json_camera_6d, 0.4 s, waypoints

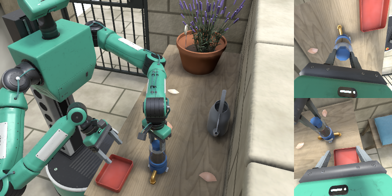R -131 207 963, 58 72 37, -35 63 -69, 85. L 42 188 999, 6 74 67, -71 -43 55, 44. Camera 974, -5 -75 -66
{"right": {"position": [-0.131, 0.207, 0.963], "rotation": [0.731, -0.274, -0.625, -0.352, 0.632, -0.690], "gripper": 0.085}, "left": {"position": [0.042, 0.188, 0.999], "rotation": [-0.699, 0.509, -0.503, -0.713, -0.435, 0.550], "gripper": 0.044}}

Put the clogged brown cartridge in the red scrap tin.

{"right": {"position": [-0.131, 0.207, 0.963], "rotation": [0.732, -0.274, -0.624, -0.352, 0.632, -0.691], "gripper": 0.085}, "left": {"position": [0.042, 0.185, 0.997], "rotation": [-0.349, 0.642, -0.683, -0.935, -0.192, 0.298], "gripper": 0.035}}
